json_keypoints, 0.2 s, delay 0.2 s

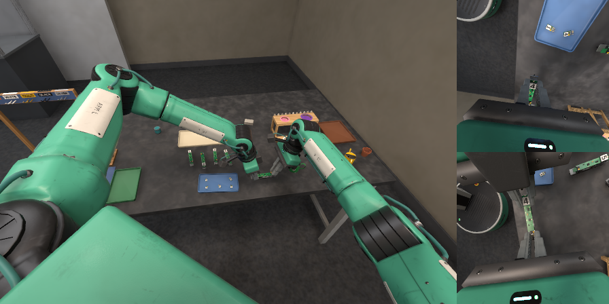R 659 143 93, -22 26 -94, 77 63 -1, 8. L 607 204 86, 19 -24 -95, 78 63 -1, 14. Camera 127 43 725, 60 35 -72, 50 -86 0
{"right": {"points": [686.1, 111.9, 205.7, 648.5, 134.5, 93.2, 670.0, 152.2, 93.0]}, "left": {"points": [584.7, 232.8, 200.1, 620.1, 214.4, 85.6, 593.9, 193.1, 86.0]}}

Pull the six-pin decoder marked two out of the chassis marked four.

{"right": {"points": [690.8, 106.7, 205.9, 656.2, 132.0, 93.4, 671.9, 144.9, 93.3]}, "left": {"points": [584.6, 232.7, 200.4, 614.7, 209.7, 86.0, 599.1, 197.1, 86.2]}}
